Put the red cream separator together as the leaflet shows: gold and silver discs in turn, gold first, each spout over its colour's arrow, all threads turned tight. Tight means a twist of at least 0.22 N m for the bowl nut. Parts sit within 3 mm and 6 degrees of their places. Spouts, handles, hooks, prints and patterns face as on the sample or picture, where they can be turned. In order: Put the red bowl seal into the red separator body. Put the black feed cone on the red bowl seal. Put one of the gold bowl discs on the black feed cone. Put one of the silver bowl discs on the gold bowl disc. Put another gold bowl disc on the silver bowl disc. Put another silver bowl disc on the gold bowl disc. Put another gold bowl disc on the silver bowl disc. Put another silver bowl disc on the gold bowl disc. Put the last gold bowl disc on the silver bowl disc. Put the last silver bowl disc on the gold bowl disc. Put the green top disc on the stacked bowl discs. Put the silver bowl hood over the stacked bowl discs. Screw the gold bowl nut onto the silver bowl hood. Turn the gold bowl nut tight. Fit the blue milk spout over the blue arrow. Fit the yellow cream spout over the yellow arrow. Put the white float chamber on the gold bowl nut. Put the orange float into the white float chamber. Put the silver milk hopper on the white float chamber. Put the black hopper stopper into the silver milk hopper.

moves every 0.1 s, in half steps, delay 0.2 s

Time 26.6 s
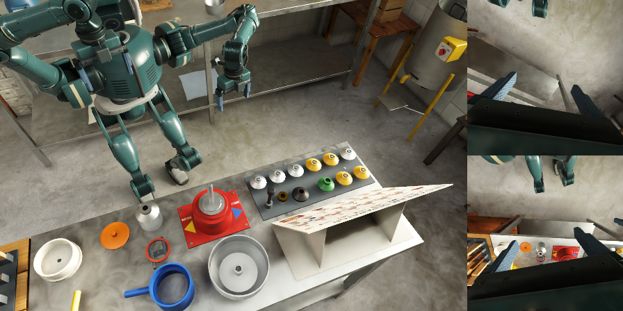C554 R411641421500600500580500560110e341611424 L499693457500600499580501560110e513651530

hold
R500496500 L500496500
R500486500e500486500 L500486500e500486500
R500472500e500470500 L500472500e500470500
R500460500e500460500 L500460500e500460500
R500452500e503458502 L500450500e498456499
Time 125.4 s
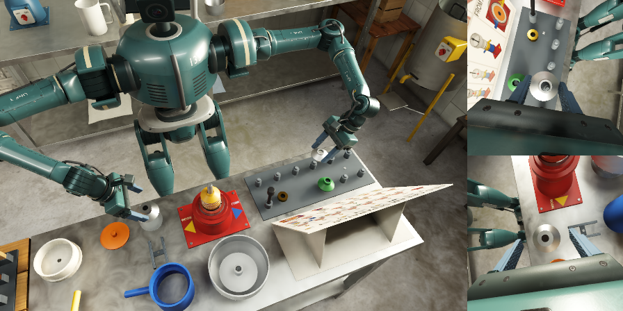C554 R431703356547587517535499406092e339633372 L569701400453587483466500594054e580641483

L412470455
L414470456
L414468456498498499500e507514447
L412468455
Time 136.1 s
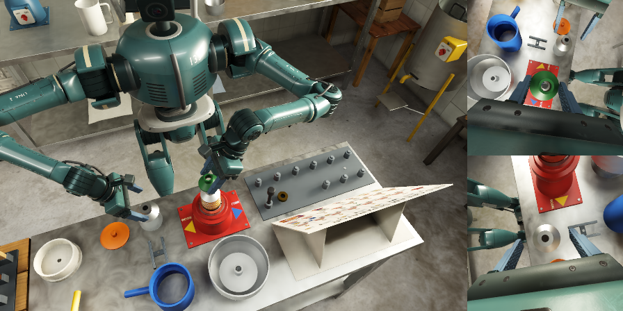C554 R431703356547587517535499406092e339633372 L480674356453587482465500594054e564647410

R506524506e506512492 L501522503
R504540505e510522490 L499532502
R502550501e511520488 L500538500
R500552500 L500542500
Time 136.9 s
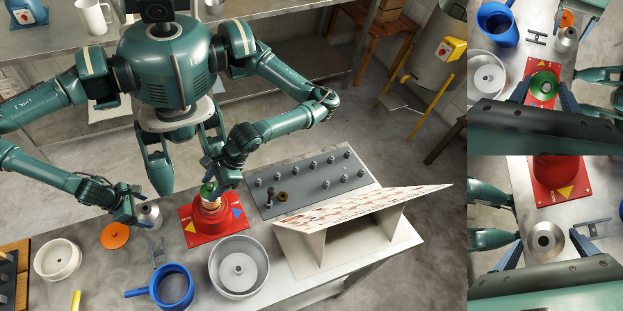C554 R432718357547587518535500406092e342638368 L481686357453586483466500594054e564654412

L500504500
hold
R500500500
hold
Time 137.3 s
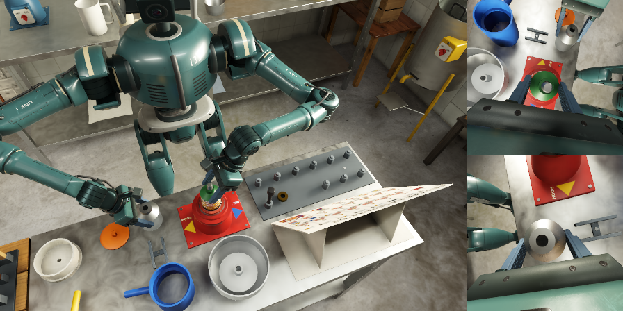C554 R432720357547587518535500406072e343639367 L480688357453586483466500594054e564655413

hold
L500502500501500498516
hold
hold
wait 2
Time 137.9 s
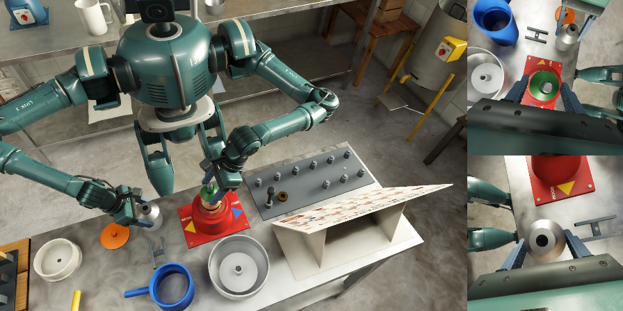C554 R432720357547587518535500406072e343639367 L480688357453587483466500594067e564655412

hold
R500494500 L500492500
R500482500 L500482500
R504458498500504500500 L512472503501498498500
R508432498500510500500 L532468510503492495500
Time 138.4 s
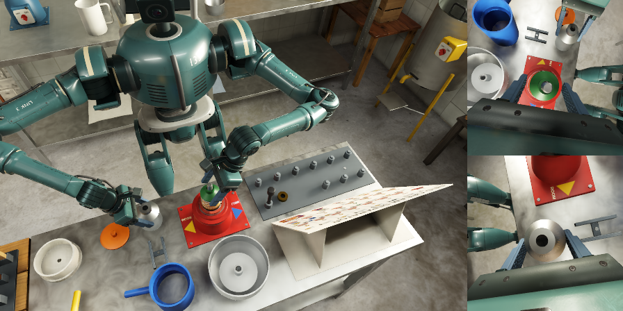C554 R432720357547587518535501406072e342639367 L481687357453587483466500594070e564655412

R516412498500514500500 L561476517504486491496
R524404500500518500500 L588490523506480485500
R534406499500522500500e507466497 L604504529511474481496e540472556
R543412500500524500500 L605516530512472479500
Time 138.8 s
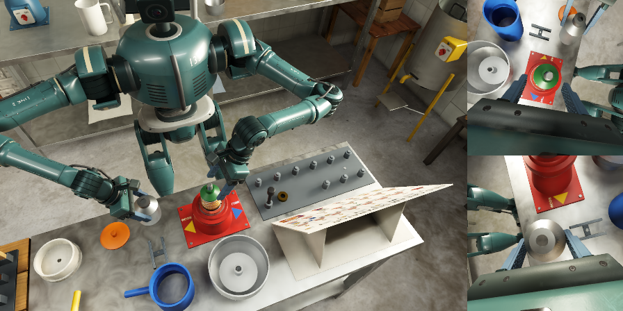C554 R435704356548587514526501404072e340634371 L490681359460590482459500591066e570649419

R552414499498526499500 L605524530513472480497
R557414498498528499500 L604532532515472481500
R562418498501530498500 L601540530515472481496
R567424497501532498500e558438472 L596550529515474481500
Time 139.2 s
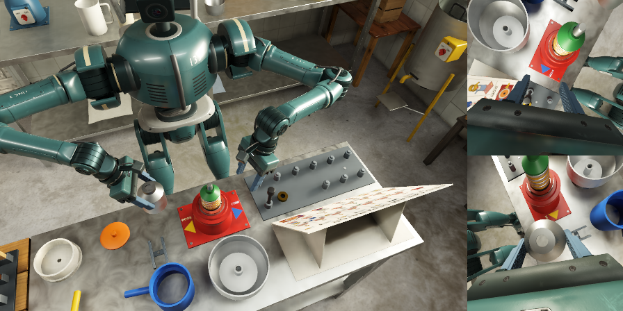C554 R445684356549587503508500400072e346625366 L514685366477596484440499580059e577646431

R567432497500532500500e566432474 L587562528517474482500
R564436498500530500500e567436480 L574574526516476484500
R554450498499524497500 L557580519513480487497
R537466499499518497500 L540586515511482491500
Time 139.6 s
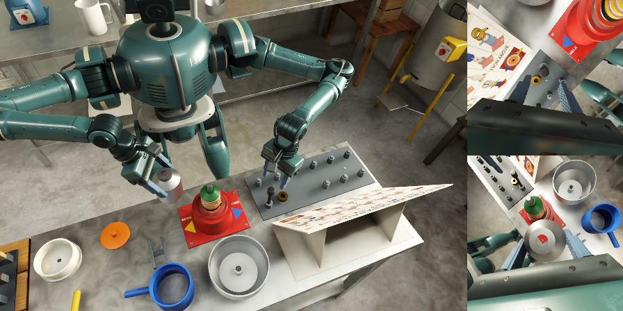C554 R457670355549587493487500401072e356614361 L532696371491599491426499568055e579647438

R520482499 L525578510507488493500
R506492499500502500500 L509552504503494495500
R500498500 L502528501
hold
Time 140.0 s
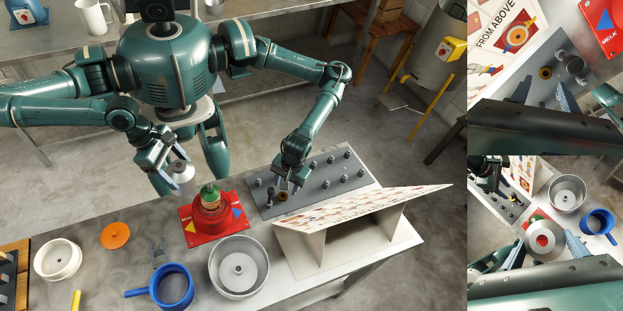C554 R466662355548587487473500404072e365606359 L542715375500600500418500557052e579653440

L500502500500500500500
hold
hold
R511500502
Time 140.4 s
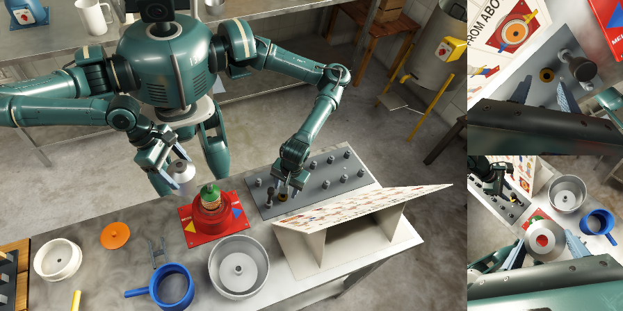C554 R466662355548587487473500404072e366606359 L542718375500600500417500556052e579654440

R527502506
R547504510498502499500
R558504510
R560506512e563482489
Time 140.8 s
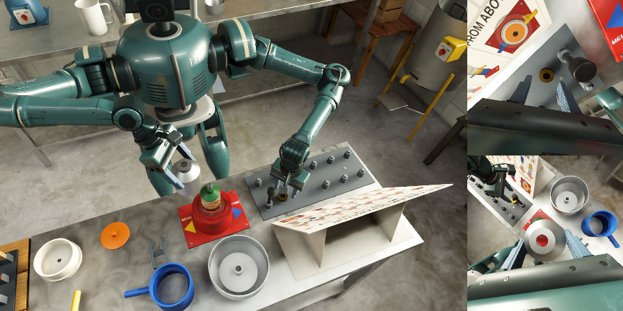C554 R470663356548587487473500404072e369606358 L542718375500600500417500556052e579654440

R549508509e553488493
R532514507e536496493
R515520503e517504492
R503528499e509508494
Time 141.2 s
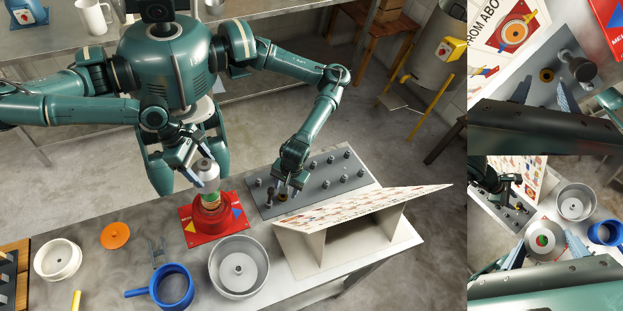C554 R482665358548587486472500404072e382602355 L542718375500600500417500556052e579654440

R500536500e507512493
R500550500e510518490 L497510501
R500566500e515524486 L495522504
R498570499e516528484 L496536502
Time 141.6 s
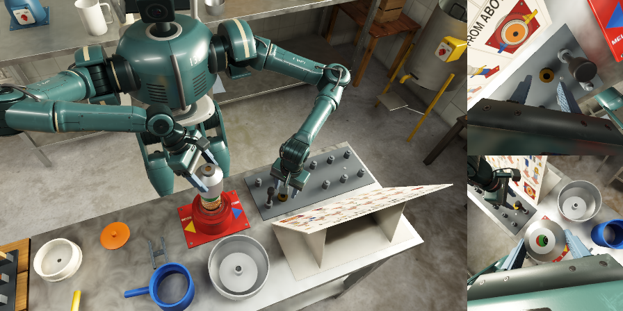C554 R483672358548587486472500404072e385604354 L542718375500600500417500556052e579654440

R498568499e516532484 L497542501
R500554500e513528487 L499536502
R500538500e510520492 L501524503500500500472
R500524500e506514494 L500512500
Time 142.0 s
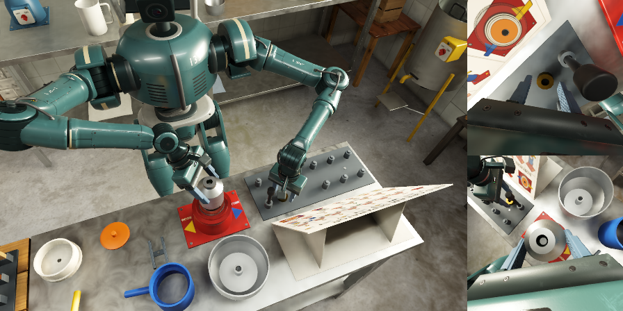C554 R483688358548587486473500404072e389610350 L541726375500600500417500556052e578657439

R498518499e505512496 L500506500
R500510500e499504497 L500502500
R500502500
hold
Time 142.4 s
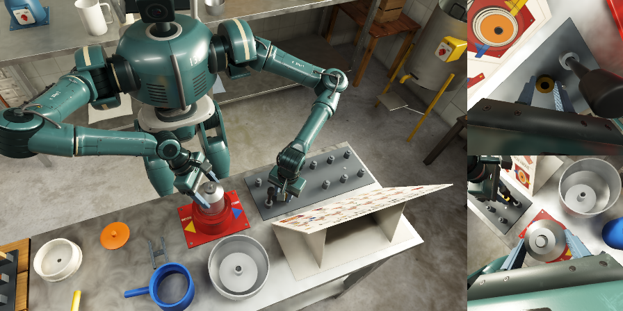C554 R483693358548587486473500404072e391614349 L541728375500600500417500556035e578658439

hold
hold
hold
R500504500500500500518
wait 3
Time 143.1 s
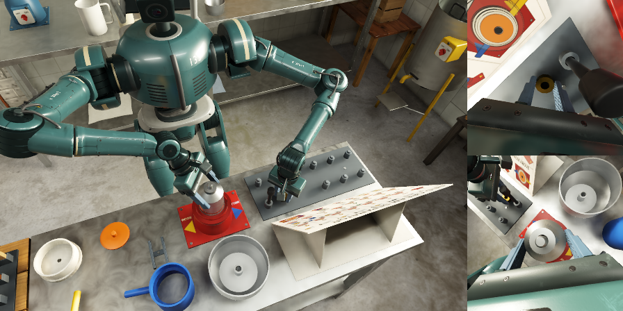C554 R483693358548587487473500404079e390614349 L541728375500600500417500556035e578658439

hold
hold
R500492500 L500494500500498500500
R500480500 L500480500
R500460500 L498454499500494500500
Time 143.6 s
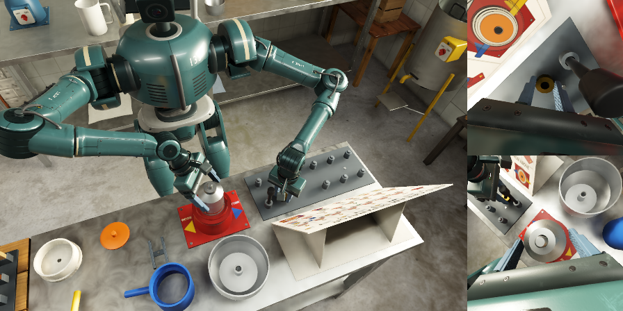C554 R483693358548587487473500404090e391614349 L542728375500600500417500556035e578658439

R499440502 L496426499500486500500e508470503
R496436502 L489408502500478500500e507464500
R492450502500502500500 L479402505500472500500e505466496
R480458494501512503494 L466406511500466500500e503470492
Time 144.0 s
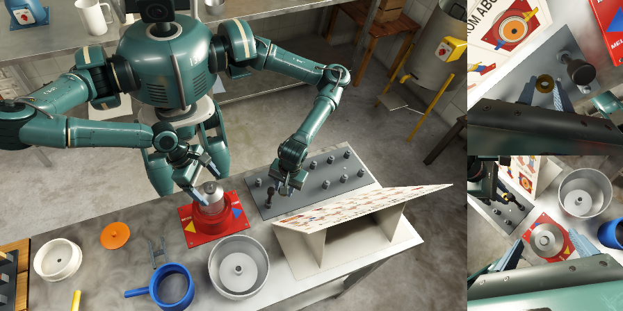C554 R483681358548587486473500404090e387608351 L540713376500600500412500547035e579652440

R460460480502528504500 L452412514500460500500e498472482
R444466462503542507491 L434424518500454500500
R437482443504550508500e467480521 L419440523500448500500
R438496431506556509490e473488515 L412454515500442500500
